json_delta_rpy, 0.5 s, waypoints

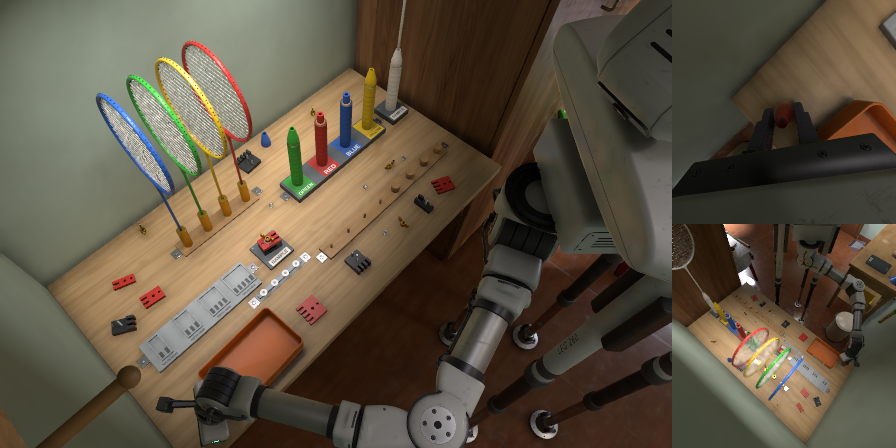R 842 267 34, 33 10 -94, 28 -96 0, 28. Base. Camera 574 429 1092, 0 -52 -85, -100 0 0

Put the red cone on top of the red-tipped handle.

{"arm": {"position": {"x": -19.0, "y": -50.1, "z": 71.2}, "rotation": {"roll": -0.5, "pitch": 0.0, "yaw": 0.0}, "grip": 0.22}, "base": {"forward": -0.1, "left": 0.1, "turn_left": 0.0}}
